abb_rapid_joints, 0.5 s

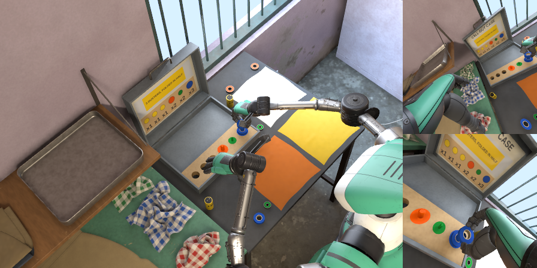R joints 83 35 -82 64 -127 56 -133, 706 -234 97, 0 -1 -100, 99 -14 0, 37, tips 15 20 124, 23 72 125, 6 71 125, -10 43 56, -22 42 51. L joints 110 44 -69 108 73 -97 59, 512 124 395, 0 0 -100, -100 0 0, 96, tips 15 12 123, 21 -106 124, 4 -106 125, -13 -107 122, -28 -104 102. Torso joints 221. Base. Camera 37 689 1751, 39 -39 -83, -80 -59 -10
T_ROB_R: MoveAbsJ [83.5,35.2,-82.2,64.5,-127.4,55.8,-133.4], vmax, fine, tool0;
T_ROB_R: g_MoveTo 36.6;
T_ROB_R: Set_thumb [15.3,19.7,124.2];
T_ROB_R: Set_index [23.4,71.8,125.5];
T_ROB_R: Set_middle [6.4,70.8,125.3];
T_ROB_R: Set_ring [-9.9,42.5,56.1];
T_ROB_R: Set_little [-21.7,41.6,50.7];
T_ROB_L: MoveAbsJ [109.5,44.5,-69.3,108.4,73.0,-97.2,59.4], vmax, fine, tool0;
T_ROB_L: g_MoveTo 96.0;
T_ROB_L: Set_thumb [15.1,12.0,123.1];
T_ROB_L: Set_index [21.1,-105.6,124.2];
T_ROB_L: Set_middle [4.0,-106.2,125.3];
T_ROB_L: Set_ring [-12.5,-106.9,121.5];
T_ROB_L: Set_little [-28.1,-104.4,102.2];
Set_torso [220.5];
Set_base [0.0,0.0,0.0];

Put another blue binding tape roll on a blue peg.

T_ROB_R: MoveAbsJ [82.4,35.0,-82.6,64.1,-128.1,54.6,-132.8], vmax, fine, tool0;
T_ROB_R: g_MoveTo 21.7;
T_ROB_R: Set_thumb [16.2,33.8,121.3];
T_ROB_R: Set_index [22.5,64.1,124.1];
T_ROB_R: Set_middle [6.2,64.3,123.8];
T_ROB_R: Set_ring [-10.4,42.0,56.7];
T_ROB_R: Set_little [-21.2,41.1,51.5];
